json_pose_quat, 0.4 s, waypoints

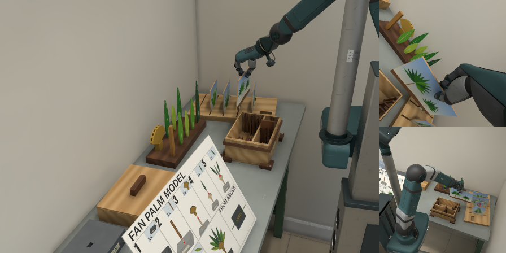R 331 482 256, 36 7 -93, 11 99 11, 1, tips 16 38 125, 21 54 126, 4 55 125. Base. Camera -1055 305 833, 83 25 -50, 26 -97 -5
{"arm": {"position": [0.331, 0.482, 0.256], "rotation": [0.182, 0.067, 0.980, 0.046], "gripper": 0.001, "thumb": [0.016, 0.038, 0.125], "index": [0.021, 0.054, 0.126], "middle": [0.004, 0.055, 0.125]}, "base": [0.000, 0.000, 0.000]}

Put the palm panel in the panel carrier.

{"arm": {"position": [0.331, 0.483, 0.256], "rotation": [0.184, 0.068, 0.980, 0.045], "gripper": 0.000, "thumb": [0.015, 0.042, 0.123], "index": [0.021, 0.051, 0.124], "middle": [0.004, 0.054, 0.125]}, "base": [-0.103, 0.000, 0.001]}
